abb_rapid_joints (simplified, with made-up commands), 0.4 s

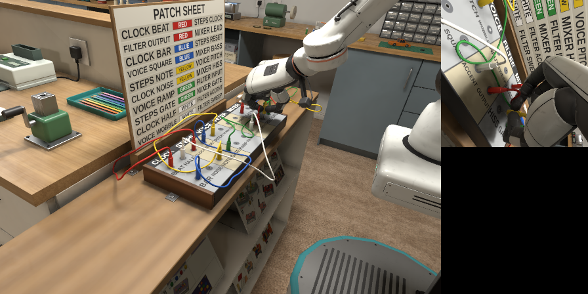R joints -23 4 140 -101 41 70, 523 30 63, 10 -55 -83, 99 17 1, 0, tips 24 52 155, 26 77 158, 10 64 89, -15 61 80, -31 60 73. Torso joints 459. Base. Camera 245 830 421, 40 -76 -51, -87 -50 6
MoveAbsJ [-23.0,3.6,140.3,-101.1,40.5,70.0], v10, fine, tool0;
g_MoveTo 0.0;
Set_thumb [24.2,52.5,155.3];
Set_index [25.9,77.3,158.0];
Set_middle [9.6,64.0,89.4];
Set_ring [-14.6,60.6,80.4];
Set_little [-31.0,59.6,72.5];
Set_torso [459.1];
Set_base [0.0,0.0,0.0];

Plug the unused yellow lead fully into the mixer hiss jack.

MoveAbsJ [-22.9,3.7,140.5,-101.8,40.5,70.7], v10, fine, tool0;
Set_thumb [25.0,59.5,152.2];
Set_index [27.1,70.8,154.4];
Set_middle [9.6,64.0,89.6];
Set_ring [-14.8,61.5,79.5];
Set_little [-30.6,59.3,73.0];
Set_base [0.0,0.1,0.0];
